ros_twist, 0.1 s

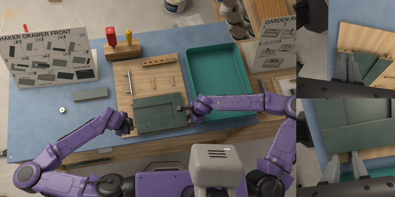R 394 -87 889, -2 14 -99, 99 13 0, 29. L 346 203 945, 4 -31 -95, 99 13 0, 6. Base. Camera 86 125 2066, 33 -1 -94, -4 -100 0

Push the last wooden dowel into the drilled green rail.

right_twist: {linear: {x: -0.012, y: 0.009, z: 0.001}, angular: {x: 0.00, y: 0.00, z: 0.00}}
right_gripper: {position: 0.029}
left_twist: {linear: {x: -0.011, y: 0.039, z: -0.169}, angular: {x: 0.00, y: 0.00, z: 0.00}}
left_gripper: {position: 0.000}
cmd_vel: {linear: {x: 0.000, y: 0.000}, angular: {z: 0.00}}
